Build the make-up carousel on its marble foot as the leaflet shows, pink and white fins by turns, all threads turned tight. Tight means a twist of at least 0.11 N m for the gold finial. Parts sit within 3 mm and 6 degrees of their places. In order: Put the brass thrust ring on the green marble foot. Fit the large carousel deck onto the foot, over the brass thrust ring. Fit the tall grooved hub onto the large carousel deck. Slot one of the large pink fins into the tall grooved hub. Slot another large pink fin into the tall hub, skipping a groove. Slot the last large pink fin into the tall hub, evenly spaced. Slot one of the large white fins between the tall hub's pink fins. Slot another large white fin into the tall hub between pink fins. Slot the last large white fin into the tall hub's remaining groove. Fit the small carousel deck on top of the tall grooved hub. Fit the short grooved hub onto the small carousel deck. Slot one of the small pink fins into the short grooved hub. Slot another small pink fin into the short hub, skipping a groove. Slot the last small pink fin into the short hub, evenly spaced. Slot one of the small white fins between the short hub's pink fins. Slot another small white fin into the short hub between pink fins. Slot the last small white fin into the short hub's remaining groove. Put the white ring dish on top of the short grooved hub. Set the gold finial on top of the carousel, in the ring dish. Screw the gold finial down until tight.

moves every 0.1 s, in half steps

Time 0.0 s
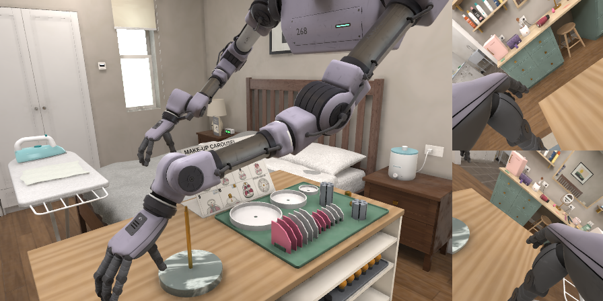C515 R439579513500600500421500439096t515488623i526605624m505606625r484606622l460602603e508494581 L452599378500600500579500561096t515512623i526395624m505394625r484394622l460398603e549524407

hold
Lm500502500
Lm500519499r501511501l500502501
Lm500544485r504542494l505524507
Lm500554462r505562467l511553495
Li500501500m500539457r503549448l512559467
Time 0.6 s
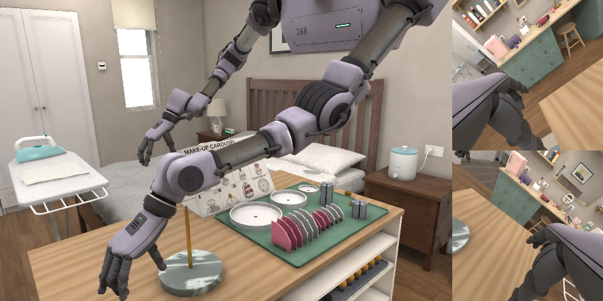C515 R439579513500600500421500439096t515488623i526605624m505606625r484606622l460602603e508494581 L452599378500600500579500561079t515512623i526395624m505441608r488440612l467428609e549524407

Lm500516471r501520459l507536454
Lm500504488r500503478l501509467
Li500499500m500501494r500500492l499498486
Lm500500495l500499494
L501500497m500500497
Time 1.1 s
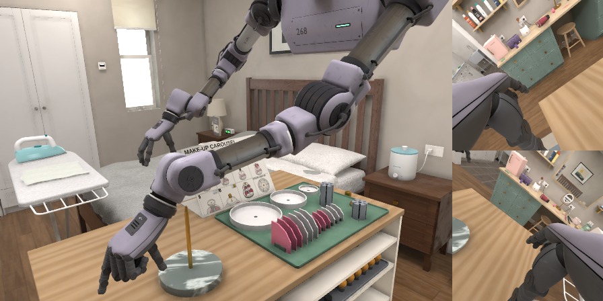C515 R439579513500600500421500439096t515488623i526605624m505606625r484606622l460602603e508494581 L452599378500600500579500561072t515512623i526395624m505457575r489460567l473462561e549524407

L503502488497496503500
L507504468493490510500
L513506448490486518500
L521506426487482526500
L532504411484480532500
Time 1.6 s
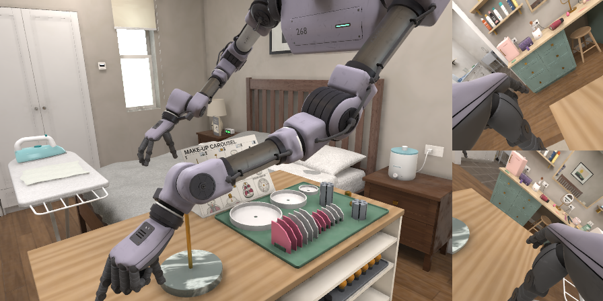C515 R439579513500600500421500439096t515488623i526605624m505606625r484606622l460602603e508494581 L454599367488599493572513568071t515512623i526395625m505457574r489460567l473463560e553527405

L539498403482480537500
L548488399481482544500
L559478403479488549500
L570468413478496554500
L586462419478504554500
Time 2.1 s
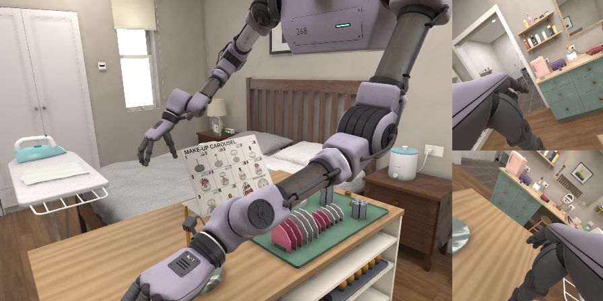C515 R439579513500600500421500439096t515488623i526605624m505606625r484606622l460602603e508494581 L466595341453584474550550570071t515512623i526395625m505457574r489460567l473463560e572537401

L607464416480510542500
L622468416482516528500e612516462
L633466422485524520500e621508456
L632466442491532513500e623498457
L627468464497536503500
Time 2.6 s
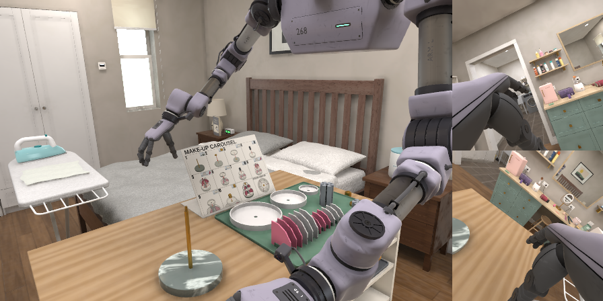C515 R439579513500600500421500439096t515488623i526605624m505606625r484606622l460602603e508494581 L493586323430566473545570555071t515512623i526395625m505457574r489460567l473463560e602540391

L621472480504538494500
L618478494510540484500
L614486505515538475500
L612490510520534467500
L604492512519528460500
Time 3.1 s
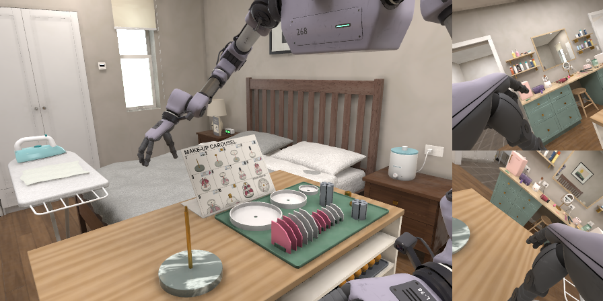C515 R439579513500600500421500439096t515488623i526605624m505606625r484606622l460602603e508494581 L528581322437577505573556540071t515512623i526395625m505457574r489460567l473463560e630531381

L602492511519522456500
L595492510518516457500
L587492508516510458500
L575492505512506459500
L561492503510502465500
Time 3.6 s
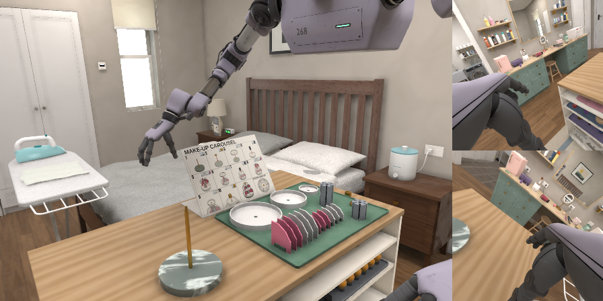C515 R439579513500600500421500439096t515488623i526605624m505606625r484606622l460602603e508494581 L553579325473593524592518534071t515512623i526395625m505457574r489460567l473463560e647517373

L549490502506500471500
L538492500505500478500
L524494500502500486500
L511498499501500493500
hold
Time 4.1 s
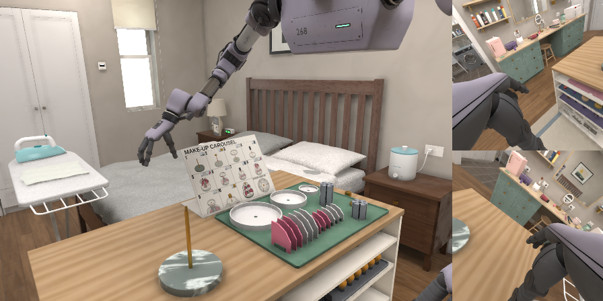C515 R439579513500600500421500439096t515488623i526605624m505606625r484606622l460602603e508494581 L562578325489596528594500535071t515512623i526395625m505457574r489460567l473463560e651511369

L500500500
hold
hold
R500502500 L500502500
R500514500e502514499 L500514500e498516501
R500532500e500530500 L500530500e498532501
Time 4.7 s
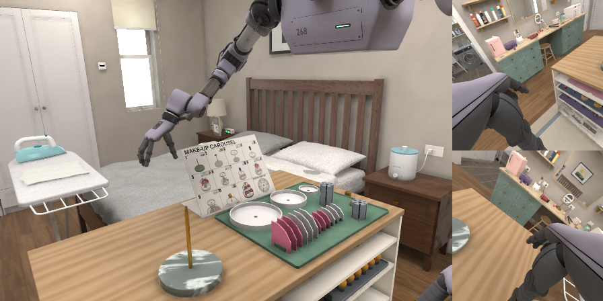C515 R439580513500600500421500439096t515488623i526605624m505606625r484606622l460602603e509495581 L562579325489596528594500535071t515512623i526395625m505457574r489460567l473463560e651512369

R500546500e504550498 L499546503e498548501
R500554500e513566494 L500554500e495556504
R500550500e511558495 L500550500e495550504
R499544498e504548498 L500544500e498544501
R500540500e498540501 L500540500e500542500
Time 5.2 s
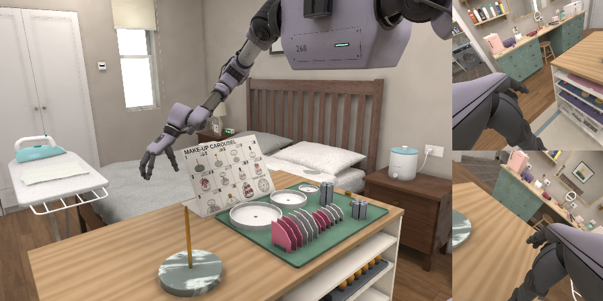C515 R439592513500600500421500439096t515488623i526605624m505606625r484606622l460602603e510509580 L562590325489596528594500535071t515512623i526395625m505457574r489460567l473463560e650525370

R500532500e489526505 L500532500e505534496
R500518500e484504507 L500516500e506518493
hold
hold
hold
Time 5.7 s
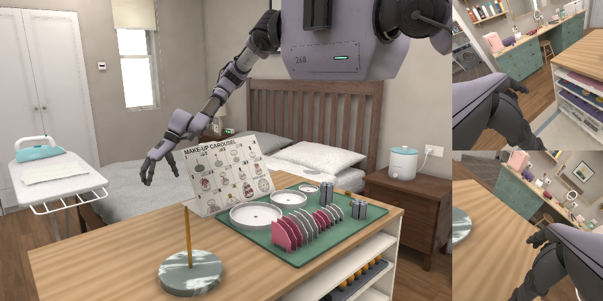C515 R439597513500600500421500439096t515488623i526605624m505606625r484606622l460602603e508512581 L562596325489596528594500535071t515512623i526395625m505457574r489460567l473463560e651529369

L500502500
R499500498 Lt500499500i500501500
R494490487498500501500 Lt500496501i500504501
R488478473497502503500 Lt500493501i499507501
R482464460496504506500 Lt500491501i499509501
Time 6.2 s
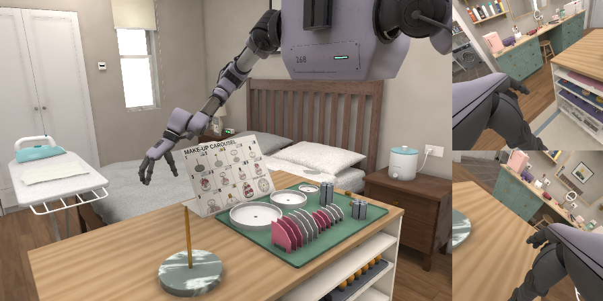C515 R438595511499600499420499439096t515488623i526605624m505606625r484606622l460602603e508513581 L562596325489595528594500535065t515508624i525400626m505457574r489460567l473463560e651529369

R480456452494504507500 Lt500490500i499510500
R480450446493504508500 Lt500492500
R479444444493504508500 Lt500490501i499509501m500500499r500499499l500500499
R481440443493504508500 Lt500498500i500501500m500499500l500499500
R480436446493504508500 Lt500499500i500502500m500499500l500499500
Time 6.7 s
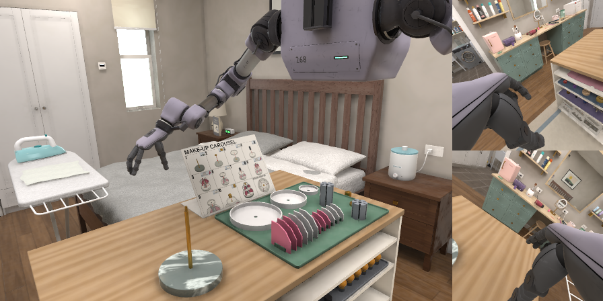C515 R433583498493600494419491442096t515488623i526605624m505606625r484606622l460602603e506519576 L562596325489596528594500535045t515495625i524413626m505457574r489460566l473463559e651529369

R484438450493502508500 Lt500486499i499512499m500500499r500500499l500500499
R486442456493502508500 Lt500501500i500499500m500501500r500500501l500501500
R490448463494502505500 Lt500503500i501497500
R493456470495502504500 Lm500500501l500500501
R496472482497502503500
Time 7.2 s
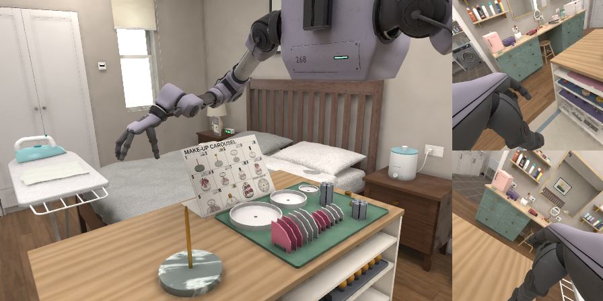C515 R428567485487598488418482445096t515488623i526605624m505606625r484606622l460602603e503525571 L562596325489596528594500535044t515494625i524413626m505457574r489460566l473463559e651529369

R498490492
hold
R500500500
hold
hold
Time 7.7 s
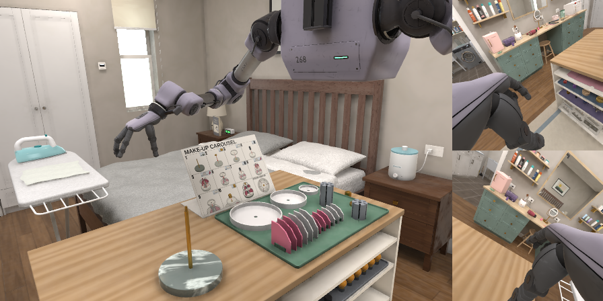C515 R428565485486598487418481446096t515488623i526605624m505606625r484606622l460602603e503526571 L562596325489595528594500535045t515495625i524413626m505456575r489460566l473462560e651529369

B498497500
B492491500
B485483500
B479476500
L501502502 B473469500
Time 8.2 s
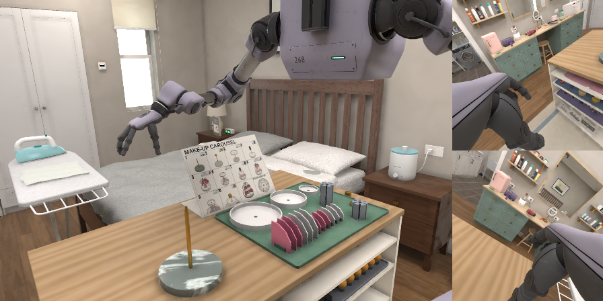C515 R429566493486598487418481446096t515488623i526605624m505606625r484606622l460602603e504526579 L563596333489595528594500535045t515495625i524413626m505456575r489460566l473462560e651529378

B468463500
B463458500
B459454500
B456450500
B455448500
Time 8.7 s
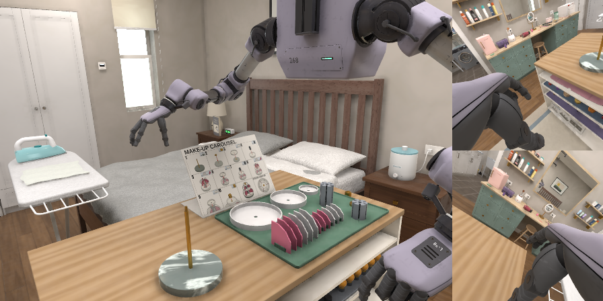C515 R431566519486598487418481446096t515488623i526605624m505606625r484606622l460602603e506526608 L565596359489595528594500535045t515495625i524413626m505456575r489460566l473462560e653529407

B453446501
B454448501
B454448500
B456449500
B459453500
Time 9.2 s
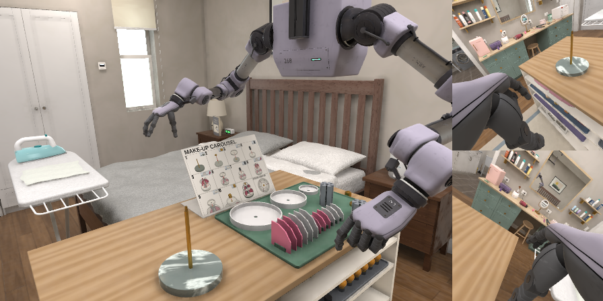C515 R433566559486598487418481446096t515488623i526605624m505606625r484606622l460602603e508526645 L568596400489595528594500535045t515495625i524413626m505456575r489460566l473462560e656529444

B464459500
B467463500
B473470500
B479476500
B486483500
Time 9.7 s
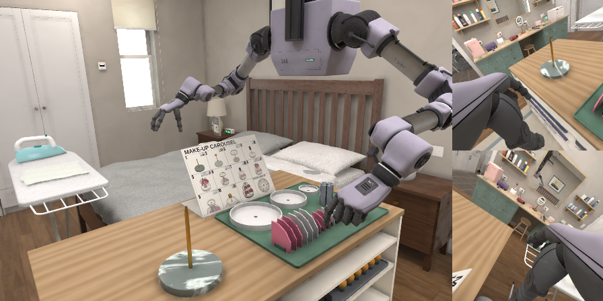C515 R435566583486598487418481446096t515488623i526605624m505606625r484606622l460602603e510526669 L569596424489595528594500535045t515495625i524413626m505456575r489460566l473462560e658529468

B493491500
hold
hold
hold
hold
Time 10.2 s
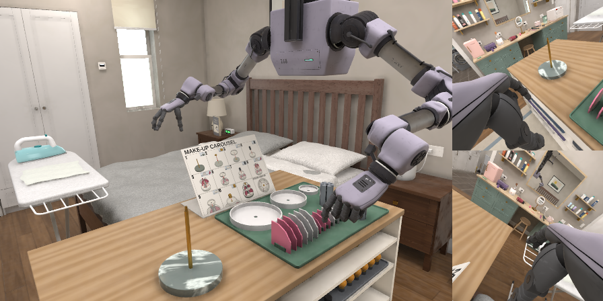C515 R435566586486598487418481446096t515488623i526605624m505606625r484606622l460602603e510526672 L569596426489596528594500535045t515495625i524413626m505456575r489460566l473462560e658529471

hold
hold
L513498523
L525496550500504500500
L542502582502512499500
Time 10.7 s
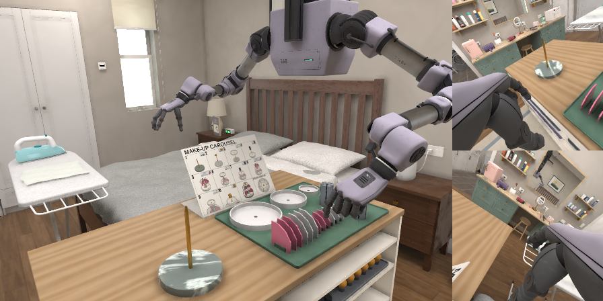C515 R435565586486598487418481446096t515488623i526605624m505606625r484606622l460602603e510526672 L572595431490596528594500534045t515495625i524413626m505456575r489460566l473462560e662524471

L551508602504522500500
L558514617507530501500
L558518618507536501500
L557522621506540499500
L557522619508542498500
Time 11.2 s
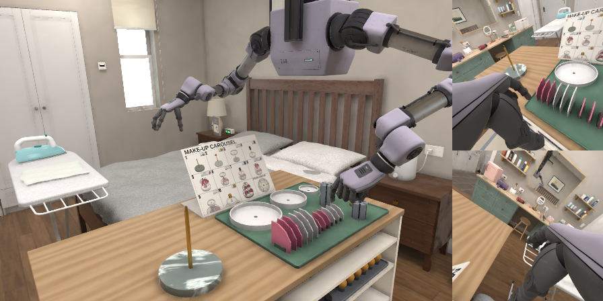C515 R435566586486598487418481446096t515488623i526605624m505606625r484606622l460602603e510526672 L588600464499594533600499504045t515495625i524413626m505456575r489460566l473462560e673506469

L557524619510544498500
L556526617507546497500
L556530617507546497500
L557532619509548496500
L557534619508548494500
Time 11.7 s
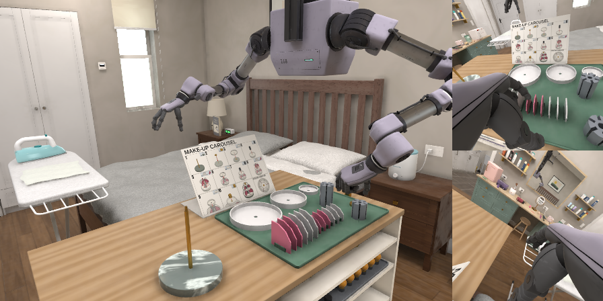C515 R435566586486598487418481446096t515488623i526605624m505606625r484606622l460602603e510526672 L604607495517592536593498463045t515495625i524413626m505456575r489460566l473462560e679515486

L554536618506548495500
L554540618506548495500
L553544616506548493500
L552550619505546491500
L550554615503542492500
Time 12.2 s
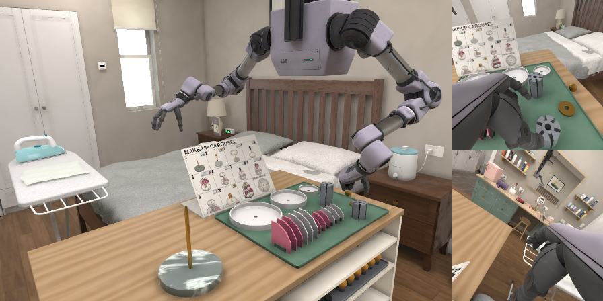C515 R435565586486598487418481446096t515488623i526605624m505606625r484606622l460602603e510526672 L619619525535589529571496429045t515495625i524413626m505456575r489460566l473462560e674534528

L551560611504540494500
L549566607504536494500
L537570591504530494500
L528570571502524495500
L515564542
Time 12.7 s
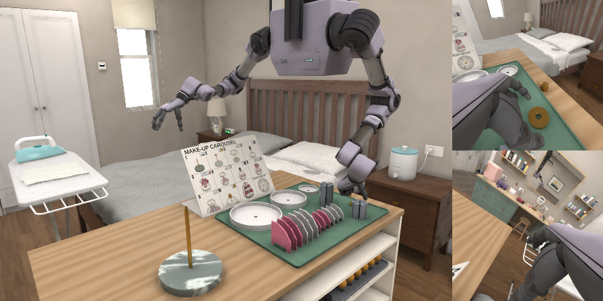C515 R435565586486598487418481446096t515488623i526605624m505606625r484606622l460602603e510526672 L630636548545587521550495413045t515495625i524413626m505456575r489460566l473462560e656540558

L508552523
L503530507
L499510503
L498502501
hold
hold
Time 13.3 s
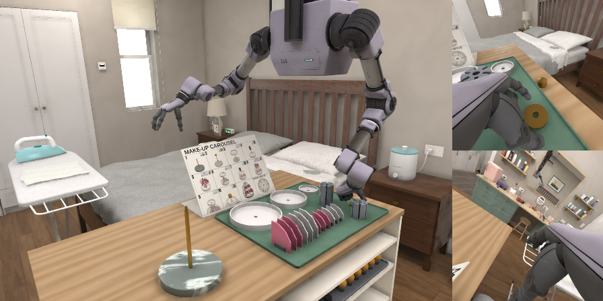C515 R435566586486598487418481446096t515488623i526605624m505606625r484606622l460602603e510526672 L631642549546587521549495413045t515495625i524413626m505456575r489460566l473462560e652542558

hold
L499502503
L500504504500502500500
L499506507
L498508510
L500508509
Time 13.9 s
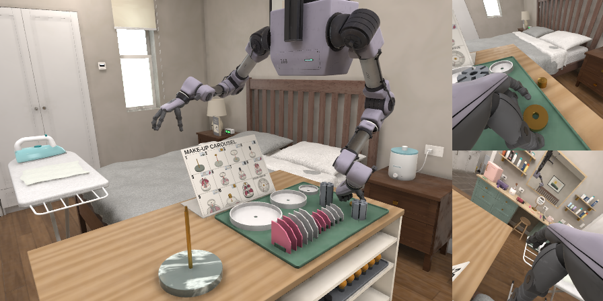C515 R435566586486598487418481446096t515488623i526605624m505606625r484606622l460602603e510526672 L630643551546587520548495413045t515495625i524413626m505456575r489460566l473462560e651542559

L501508506
L502508504
L503510503
L504510505
L505510502
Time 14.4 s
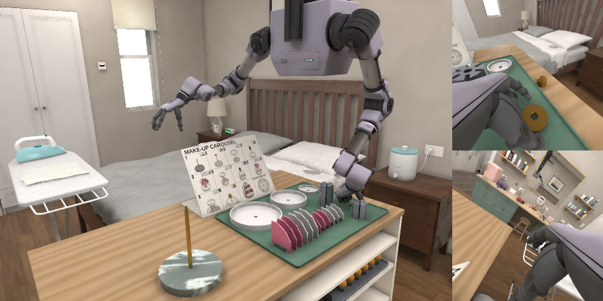C515 R435566586486598487418481446096t515488623i526605624m505606625r484606622l460602603e510526672 L631645552546587520548495413045t515495625i524413626m505456575r489460566l473462560e650543559

L505510502
L505510502
L503510501
L503510501
L500500500i500501500
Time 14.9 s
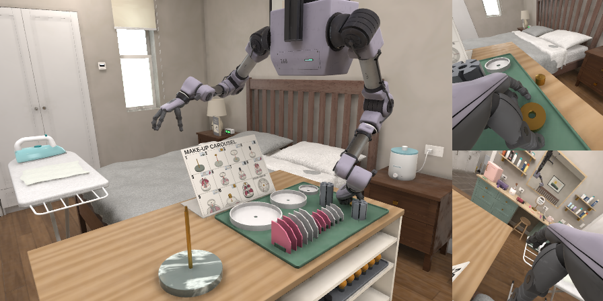C515 R435565586486598487418481446096t515488623i526605624m505606625r484606622l460602603e510526672 L632647553546587520548495413045t516495625i524412626m505456575r489460566l473462560e650544558

Lt500492500i500508500m500500498r500500498l500500499
Lt500486499i499514499m500500497r500500497l500500497
Lt500482499i499516499m500500497r500500497
Li499511499m500500497r500500497l500500497
Lt500483497i499515497m500500497r500500497
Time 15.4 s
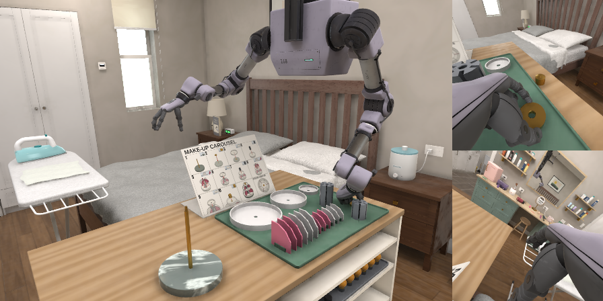C515 R435566586486598487418481446096t515488623i526605624m505606625r484606622l460602603e510526672 L632647552546587520548495413030t516485624i523424626m505456571r489459563l473462557e650543558

Lt500486498i499512498m500500497r500500497l500500498
Lt500488498m500500497r500500497l500500498
Lt500486498i499513497m500500497r500499497l500500498
Lm500500497r500499497l500499498
L500500500m500500497l500499498
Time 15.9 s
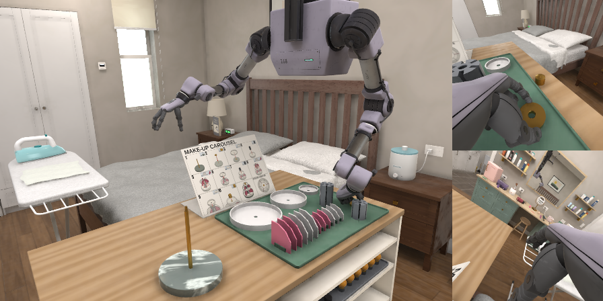C515 R435566586486598487418481446096t515488623i526605624m505606625r484606622l460602603e510526672 L632647552546587520548494413029t516484624i523424625m505456566r488459558l473462554e650543558

Lt501485498i499513498m500500497r500499498l500499498
L503502501m500499498
hold
Lt501486498l500499499
L501502502
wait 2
L501500502
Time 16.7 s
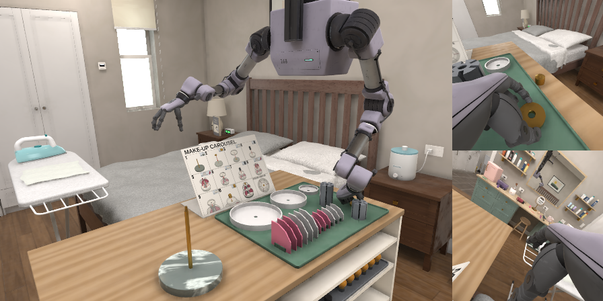C515 R435566586486598487418481446096t515488623i526605624m505606625r484606622l460602603e510526672 L632647552546587520548494413029t515484624i523424626m505455563r488458556l472460551e650543558

L501488502
L500474500
L497456497
L490444492t504486498r500499500l500499500
L475432479502492499500
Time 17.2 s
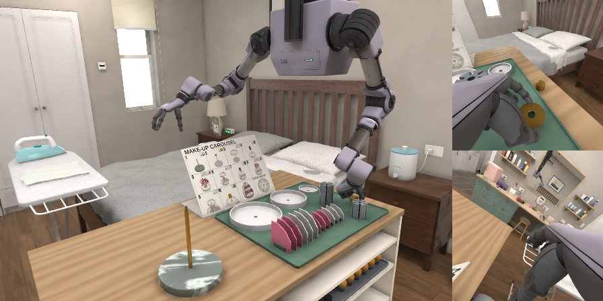C515 R435565586486598487418481446096t515488623i526605624m505606625r484606622l460602603e510526672 L631639552546587520548495413029t514484624i523424626m505455563r488457556l472460551e653540562

L458428460502484499500
L440428441500474500500
L425428431500466500500
L418434427502462499500
L414440423502460499500
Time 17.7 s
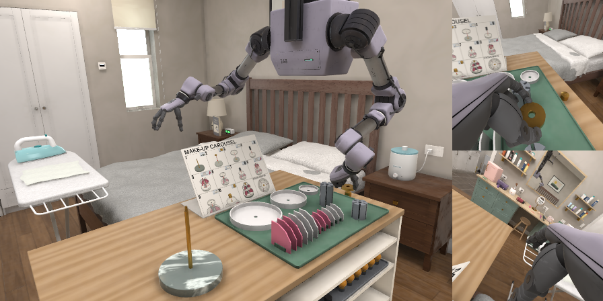C515 R435566586486598487418481446096t515488623i526605624m505606625r484606622l460602603e510526672 L615620538540587530568495427029t516484624i523424626m505455563r488457556l472459551e660540552

L412446419500456500500
L409450416501452502500
L407452417501450502500
L406454415501448502500
L410458418501446502500
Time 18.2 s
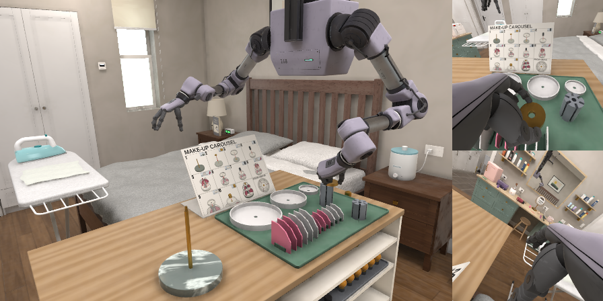C515 R435565586486598487418481446096t515488623i526605624m505606625r484606622l460602603e510526672 L591607517524587544592495460029t516484624i523424626m505455563r488457556l472459551e665543528

L409460416500446500500
L406462415500446500500
L404464414499446503500
L406466415499446503500
L406468413498446501500
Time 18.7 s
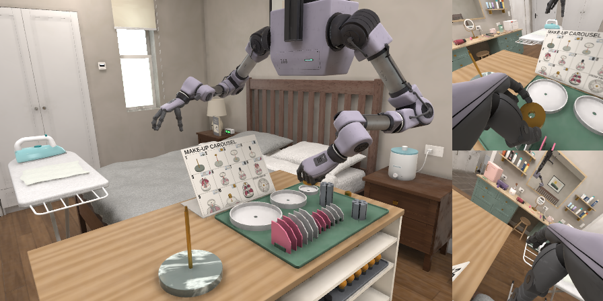C515 R435566586486598487418481446096t515488623i526605624m505606625r484606622l460602603e510526672 L566597496501586550600495506029t516484624i523424626m505455563r488457556l472459551e659548514

L405470416498448501500
L403472417498450501500
L405474416498452501500
L401474413498454501500
L401478413498456501500
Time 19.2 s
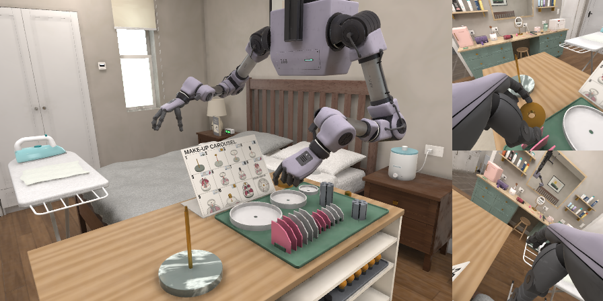C515 R435566586486598487418481446096t515488623i526605624m505606625r484606622l460602603e510526672 L541590475480586546588495547029t516484624i523424626m505455563r488457556l472459551e636559514

L399482414498460501500
L406486420499466498500
L410488422499472498500
L424492436498482501500
L446496454
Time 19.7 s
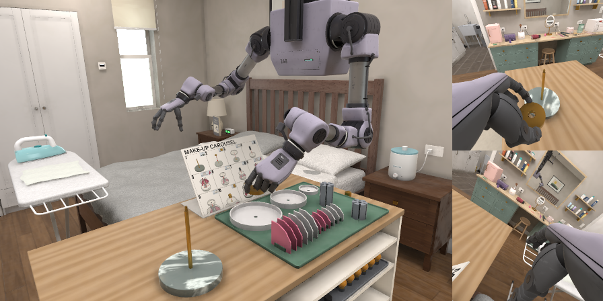C515 R435565586486598487418481446096t515488623i526605624m505606625r484606622l460602603e510526672 L517586455469586540572494569029t516484624i523424626m505455563r488457556l472459551e607562508

L471498476
hold
hold
hold
L499500498
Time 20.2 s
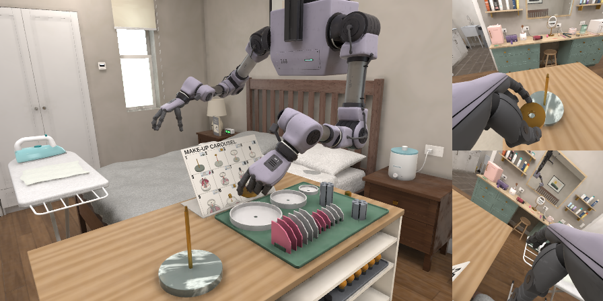C515 R435566586486598487418481446096t515488623i526605624m505606625r484606622l460602603e510526672 L514586452468586539572495570029t516484624i523424626m505455563r488457556l472459551e603561506

B506496500
B517489500
B530481500
B541474500
B548469500
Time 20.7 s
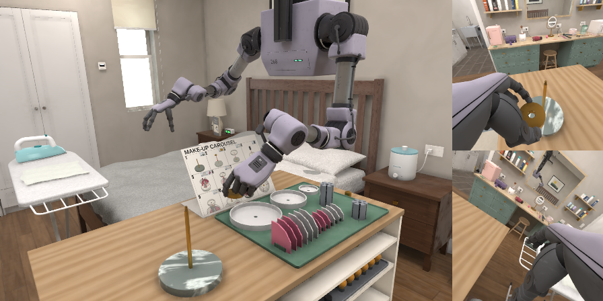C515 R422566585486598487418481446096t515488623i526605624m505606625r484606622l460602603e497526671 L501586451468586539572495570029t516484624i523424626m505455563r488457556l472459551e590561505

B551467500
B549469500
Lt504486498 B543473500
B534478500
B523485500
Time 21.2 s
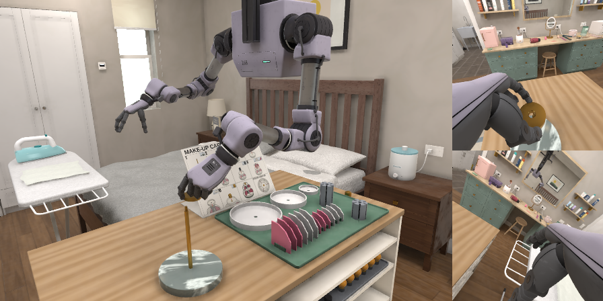C515 R393565582486598487418481446096t515488623i526605624m505606625r484606622l460602603e469526668 L472586448468586539572495570029t517484624i523424626m505455563r488457556l472459551e562561503

hold
hold
hold
hold
Lt501486498
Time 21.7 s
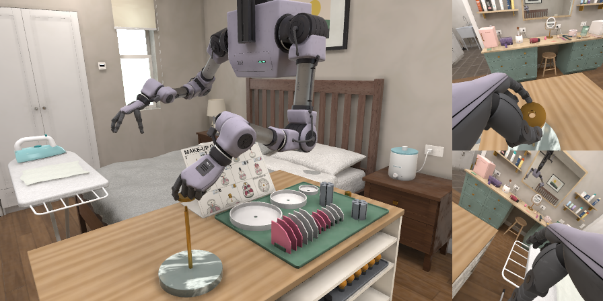C515 R391566582486598487418481446096t515488623i526605624m505606625r484606622l460602603e466526668 L470586448468587539572495570029t517484624i523424626m505455563r488457556l472459551e559561502

hold
hold
L495514498497500497500
L492528497492500493500
L493530499
